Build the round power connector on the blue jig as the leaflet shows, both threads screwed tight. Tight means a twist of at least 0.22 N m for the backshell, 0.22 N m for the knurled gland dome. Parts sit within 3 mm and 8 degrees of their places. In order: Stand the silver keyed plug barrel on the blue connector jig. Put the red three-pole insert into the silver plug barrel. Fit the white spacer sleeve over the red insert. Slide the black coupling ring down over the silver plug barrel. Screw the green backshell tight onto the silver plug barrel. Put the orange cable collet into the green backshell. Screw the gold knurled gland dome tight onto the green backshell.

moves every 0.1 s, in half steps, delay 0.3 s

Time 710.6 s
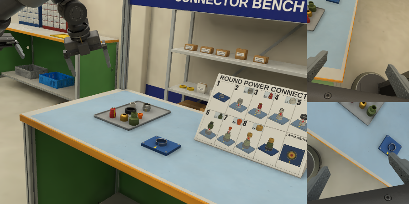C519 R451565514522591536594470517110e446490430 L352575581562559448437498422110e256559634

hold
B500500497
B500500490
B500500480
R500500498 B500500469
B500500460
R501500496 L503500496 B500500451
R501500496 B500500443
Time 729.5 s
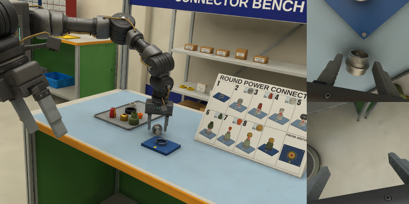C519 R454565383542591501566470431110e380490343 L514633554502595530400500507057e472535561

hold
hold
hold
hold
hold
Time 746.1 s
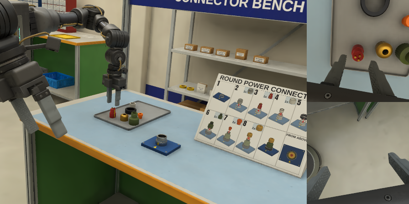C519 R454565383542591501566470430110e380490342 L462621591500600500575500434043e429529635

L500528500500456500500
L500536502500444500500
L500534502500450498500
L500524500500466498471
L500510500500482500500
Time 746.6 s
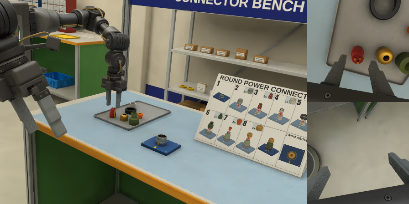C519 R454565383542591501566470431110e380490342 L462626591499600500590501456043e430532635

L500502500
hold
hold
hold
hold
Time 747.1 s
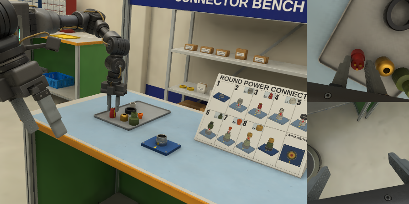C519 R454565383542591501566470431110e380490342 L463629591500600500596500472023e430534635

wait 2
L500484500
L502462498500502500500
L510436487500508500500e505458497
L522424471500520500500e523440479
L547436444500538500500e553442455
L566464421500552500500e577462432
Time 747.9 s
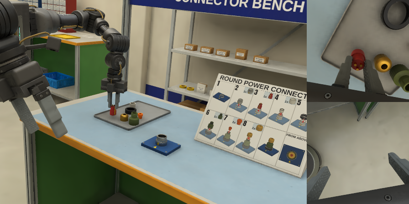C519 R454565384542591501566470431110e380490342 L463622590500600500595500470023e430530635

L585486401500562500500e594476409
L593496390500566500500
L595500387500568500500
L593500386500568500500
L593500388500568498500
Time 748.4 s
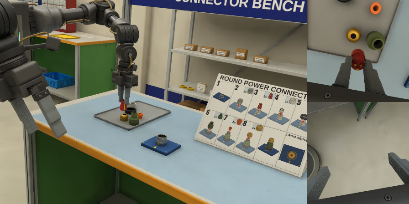C519 R454565383542591501565470430110e380490342 L478613573500600500576500435023e444521622

L591498388498568498500
L593498390498568498500e548490364
L590500394500566498500e541504356
L578504410500558498500e529514371
L558510432500548498500
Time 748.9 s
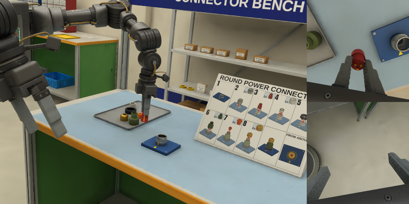C519 R454565383542591501565470431110e380490342 L504613541499600500519500402023e467520583

L536518463498530498500
L516522486500514498500
L504516501500504500500
L500506502
hold
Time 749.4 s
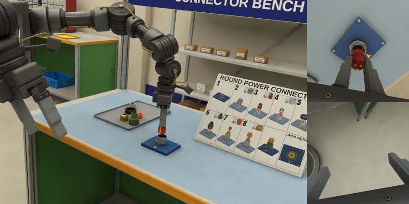C519 R454565383542591501566470430110e380490342 L517616525500600500484500401023e471523561

L500500500
hold
hold
L500502502
L500504502
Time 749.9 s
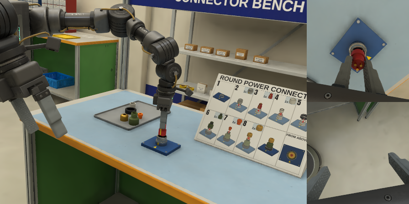C519 R454565383542591501566470430110e380490342 L518617525500600500483500401023e471524560

L500508500
L500510500
L498512500
L500512500
L500512502
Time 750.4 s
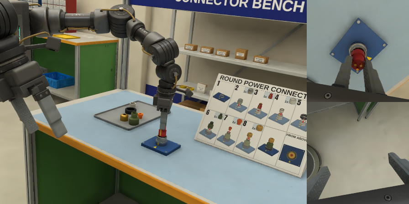C519 R454565383542591501566470431110e380490342 L518618525500600500483500401023e471525559

L500512502
L500512500
L500512500
L500510500
L500510500
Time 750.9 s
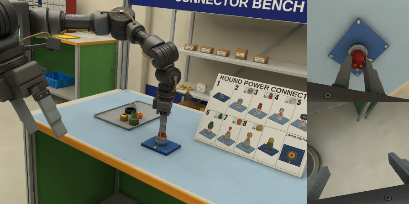C519 R454565383542591501566470431110e380490342 L517622526500600500483500401023e471527559

L498512500
L498512500
L500512502
L500508502
hold
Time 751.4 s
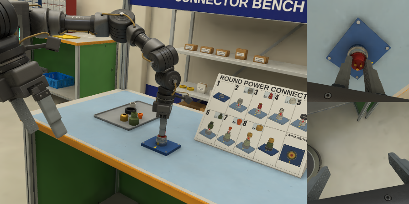C519 R454565383542591501566470431110e380490342 L517625525500600500483500401023e472529559

hold
hold
L500502500500500500513
hold
hold
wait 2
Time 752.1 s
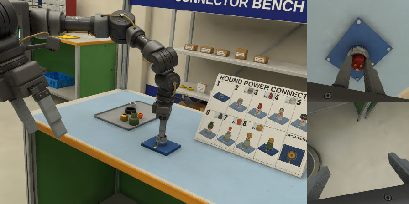C519 R454565383542591501566470431110e380490342 L517626526500600500483500401023e472530559

L500488500
L500470500
L497456510500498498500
L490454527503496494503
L483462558504490488500
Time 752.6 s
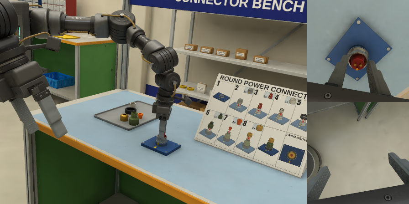C519 R454565383542591501566470430110e380490342 L518624526500600500483500401036e471529559

L472482595507484481504
L464496622508480475500e469476631
L458500637508480473500
L457498643508480471500
L455498643509480469503
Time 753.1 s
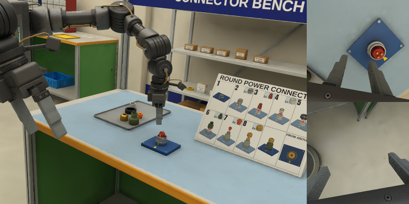C519 R454565383542591501566471430110e380490342 L513617539510599504492505400040e469522574

L455496641507480469500
L455498641505480468500
L457498641505480468500e401534625
L457498643503482468504e387540621
L457500645503482468500
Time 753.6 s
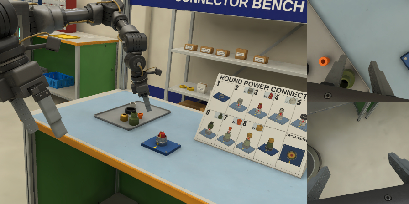C519 R454565383542591501566471430110e380490342 L502616576535592515512511401043e455520608

L457506641501482468500e347556609
L458524633501484468500
L459542627501484468500
L467546602500488474500
L477536571499492482500
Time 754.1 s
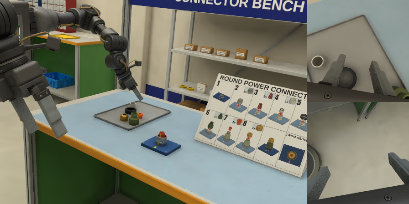C519 R454565383542591501566470431110e380490342 L491617612556579524531506405047e423530639

L491522537499496490500
hold
L504502501500500498500
hold
hold
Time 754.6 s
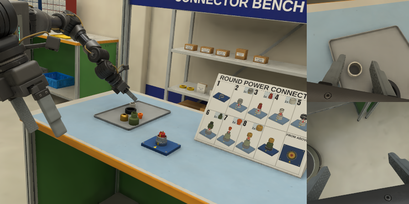C519 R454565384542591501566470431110e380490342 L485625632566569529540500408047e397540649

hold
L500506498
L500514498
L498526500
L498532502
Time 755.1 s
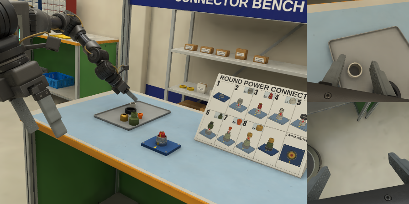C519 R454565384542591501566470431110e380490342 L485626632567569529540500408047e397540648

L498530502
L500520500500500500473e505516497
L500510500e500508500
Le500502500
hold
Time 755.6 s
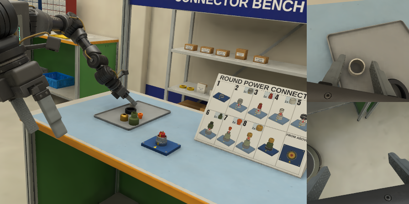C519 R454565383542591501566470431110e380490342 L485632632567569529539500408047e400542648

hold
hold
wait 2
L498482500
L501462496500502500500
L505432482500504500500
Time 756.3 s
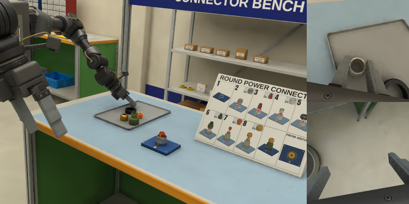C519 R454565383542591501566470431110e380490342 L485633632567569529540500408029e400543648

L511414463500508500500
L524414431500516500500
L535432398500524500500
L545462371500530500500
L549486360500532500500
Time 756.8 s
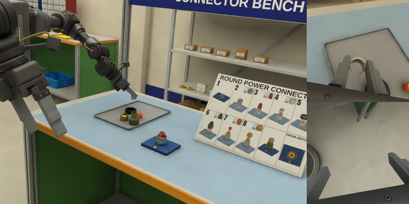C519 R454565384542591501566470431110e380490342 L486618627568568526536500407029e396540649

L548500353500532502500e611498460
L548500353500530500500e616494450
L546498353500530500500e614496442
L545498355500530500500e604504436
L546500353500532500500e600502428
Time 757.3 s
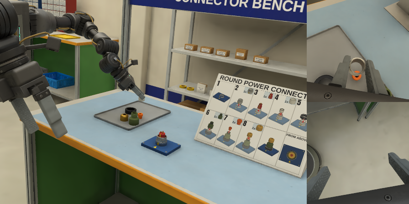C519 R454565384542591501565470431110e380490342 L499611589573569506507500400029e421538640

L545500357500532500500e590504424
L543500357498532500500e582502421
L543500361498530500500
L540498366500530500500
L535500382500528500500
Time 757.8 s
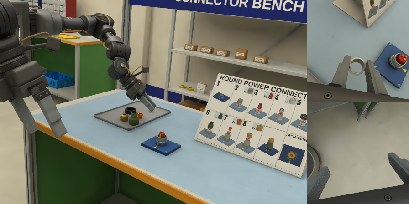C519 R454565383542591501566470431110e380490342 L511612552571569486480500402029e446538621

L525514411500522500500
L516526444498514500500
L507530477
L501528496
L497516504
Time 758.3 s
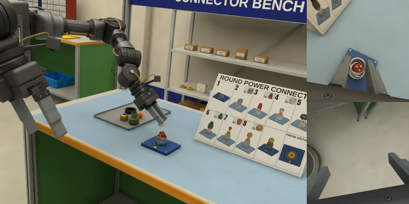C519 R454565383542591501566470430110e380490342 L519614525567569471460500408029e458542605

L498506502500500500500
L500500500
hold
hold
L500502500
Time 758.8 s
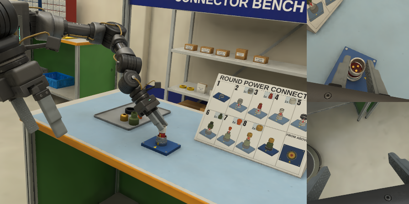C519 R454565383542591501566470431110e380490342 L519618525566568470459500409029e458545604

L500504500
L500508500e502498498
L500510500
L500512500
L500514502
L500514500
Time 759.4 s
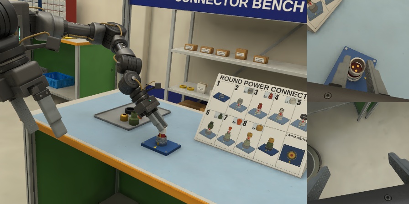C519 R454565383542591501566470431110e380490342 L519619525567568470459500409029e458545603

L500512500
L498512500
L498512500
L500512500
hold
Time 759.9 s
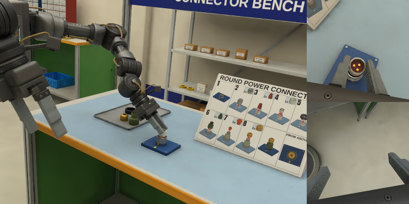C519 R454565383542591501566470431110e380490342 L519622525566569470459500409029e458547603

hold
L500502500500502500513
hold
hold
hold
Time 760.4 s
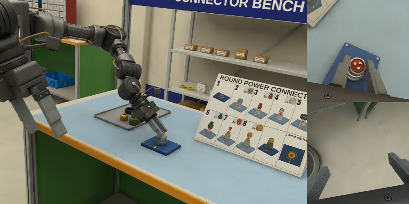C519 R454565383542591501566470431110e380490342 L519624525567568470459500409029e458549603

hold
L500488500
L500472500
L497458510500496500500
L491452523500494500506
L478462551500488500500
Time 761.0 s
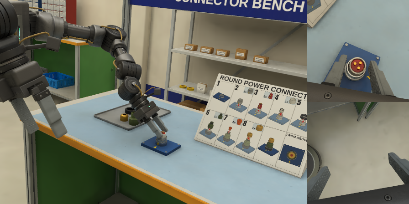C519 R454565383542591501566470431110e380490342 L519624525566568470459500409042e458548603

L468482582500480500509
L458496611502472502500e454488566
L451500628502470502505e443486574
L446500636500470500500e426488578
L444504635500470500505
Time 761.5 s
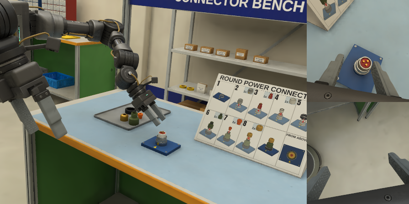C519 R454565383542591501566470430110e380490342 L514615537569568477469500405053e451542614

L446500636500470500500
L444502637500470502505
L444506637500470502500
L444514637502470500505e394498561
L447530630502470500500
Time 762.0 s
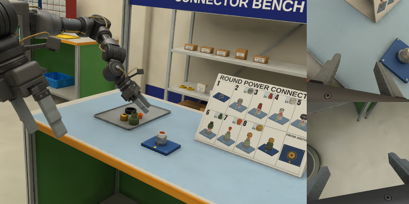C519 R454565383542591501566470430110e380490342 L500615572572569496495500400068e429541635

L452546618500472500500
L462550595500478500500
L474540565500484500500
L487522532500490500500
L494510511
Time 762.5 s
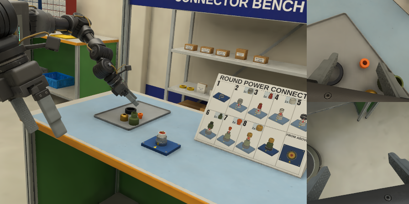C519 R454565383542591501566470431110e380490342 L488621602571569513519500402073e408542645

hold
hold
hold
L500504500
L500512500
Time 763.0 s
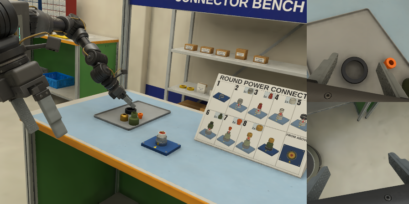C519 R454565383542591501566470430110e380490342 L484626611569569519526500404073e403543647

L500524500
L500532500
L498528500
L498520500500500500473
hold
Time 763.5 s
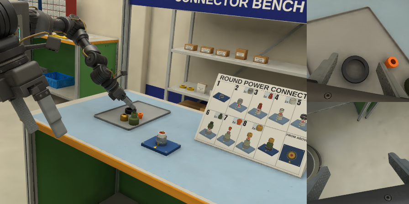C519 R454565383542591501566470431110e380490342 L484629611569569519527500404073e404544646

hold
hold
L500500500
hold
hold
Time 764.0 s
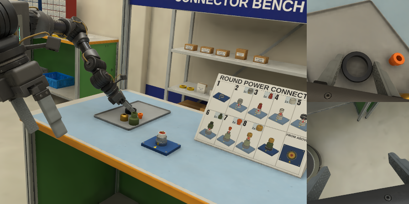C519 R454565383542591501566470431110e380490342 L484633611569569519526500404056e405547646

hold
L500484500
L500464498
L506436487500504500500
L513420469500508500500
L525426439500516500500e534468491
L537448410500522500500e568476478
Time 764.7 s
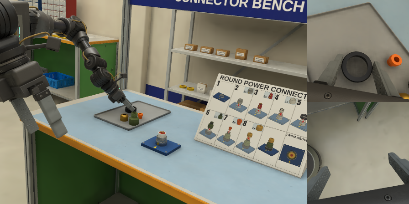C519 R454565384542591501566470431110e380490342 L484629611569570519526500403055e403544647

L551476384500526500500e597492460
L555494371500528502500
L556500365500530500500
L554500364500530500500
L554498366500530500500e598502425
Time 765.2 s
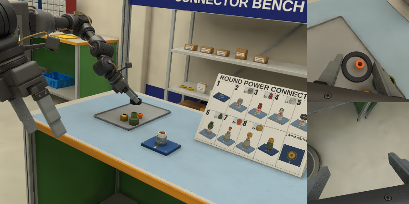C519 R454565383542591501565470431110e380490342 L491615593572569508511500401055e415540643

L554498366500530500500e592498421
L554498362500530500500e588500420
L554498366500530500500e575506418
L551498372500528500500e566508421
L543500387498526500500e553504429
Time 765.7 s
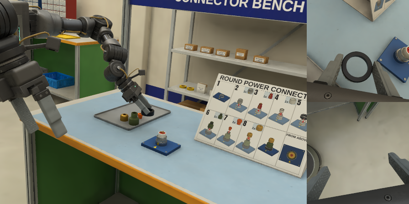C519 R454565383542591501565470431110e380490342 L506615559571570490485500401055e441541625

L533500412498522500500
L523498443500516498500
L510502473
L501510492
L500528502498500500500
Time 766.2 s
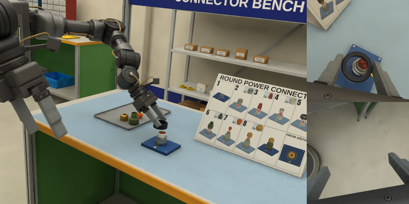C519 R454565383542591501566470430110e380490342 L518615527566570472461500408055e458542604

L500542502
L500542502
L500530500
L500516502
hold
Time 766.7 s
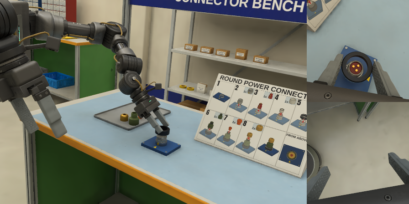C519 R454565383542591501566470431110e380490342 L519621525566570471459500409055e458546603

hold
L498500500
hold
hold
L500500500
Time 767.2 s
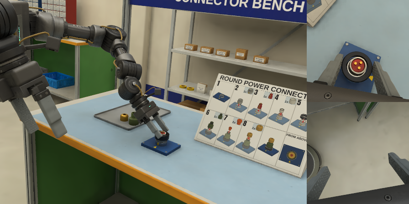C519 R454565383542591501566470431110e380490342 L519625525566569471459500409055e458549603

L500502500
L500506500
L500510500
L500512500
L500512500
L500512500
L500512500
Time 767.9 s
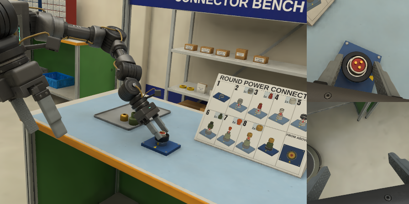C519 R454565383542591501566470431110e380490342 L519626525566569470459500409055e458550603

L500512500
L498512500
L498510500
hold
hold
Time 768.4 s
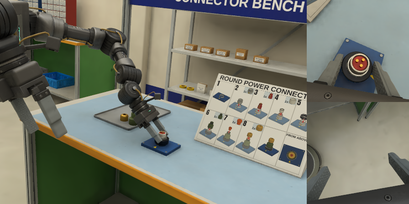C519 R454565383542591501566470431110e380490342 L519630525566569471459500409055e458552602

L500502500500500500513
hold
hold
hold
L500492500
L500478500498498502500
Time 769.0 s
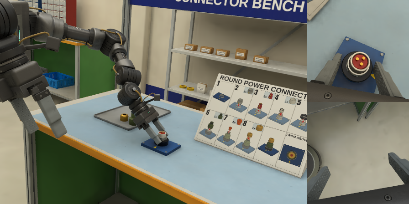C519 R454565383542591501566470431110e380490342 L519631525566569471459500409067e458553602

L499460504491490507500
L492442511480476515500e498464514
L484440528470458528500e495456520
L472460551459440543500e488462527
L459484571458426554500e484472530
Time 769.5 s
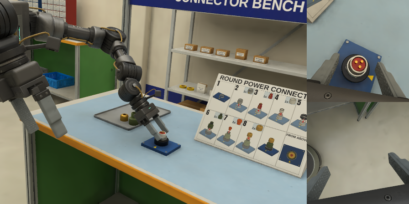C519 R454565383542591501566470430110e380490342 L519625525565570471463495407068e458551603

L449500590461416561500e481472536
L443504597469412560497
L439508600477410559500
L439506602481406558500
L439504602488402557500
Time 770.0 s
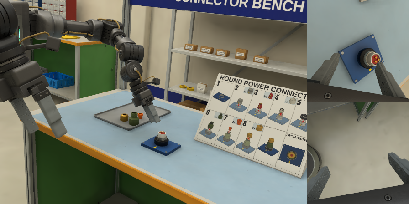C519 R454565383542591501566470431110e380490342 L509618541548585478530461413068e454542610

Re502500500 L439504598494402552500e490464513
L445502589502404545500e497440504
L453500574505416535500e501438496
L468500554506438525500e503456492
L481500532506464515500
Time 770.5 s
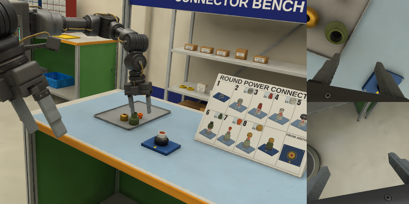C519 R454565384542591501566470431110e380490342 L494619566515599493595484474065e449536617

L492500515503484507500
hold
hold
hold
L500508500500500502500
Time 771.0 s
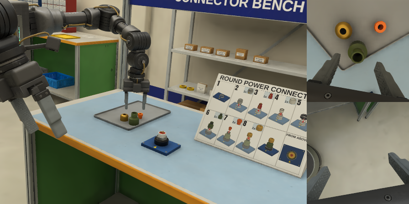C519 R454565383542591501566470431110e380490342 L488619576501600500599499514065e449527617

L500516500
L500532500
L500546500
L498554502
L498552502
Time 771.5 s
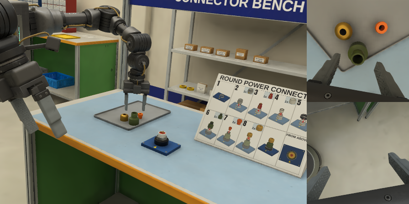C519 R454565383542591501566470430110e380490342 L488621576500600500599500513065e450528616

L498538500
L500524498500500498469
L500510500
hold
L500500500
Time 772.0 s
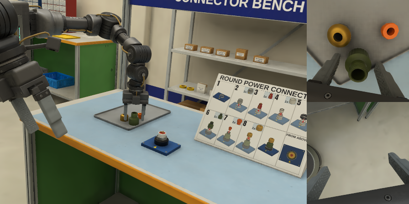C519 R454565383542591501566470431110e380490342 L488634576500600500599500513065e451536615

hold
hold
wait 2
L500484500
L500464498500498500500
L508434487500488500500e503458496
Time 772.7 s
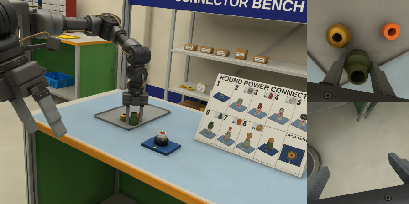C519 R454565383542591501566470431110e380490342 L488634576500600500599500514045e451537615

L516418472500474502500e513444480
L535424442500448500500e531442452
L549446412500426500500e550462420
L562474392500412500500e560472396
L570490381500406500500e562496378
